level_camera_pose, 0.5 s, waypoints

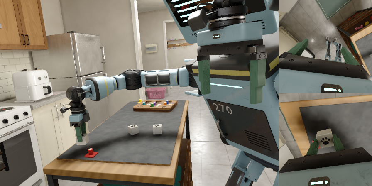R -309 356 929, 0 100 1, 11 -1 99, 45. L 164 87 396, 0 100 0, -42 0 91, 110. Base. Camera 1275, -2 18 98, 100 10 0
R423589482500600501511499599045 L541522349500600500458500591110 B500500500

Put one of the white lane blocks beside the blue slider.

R438579505499600501494499600038
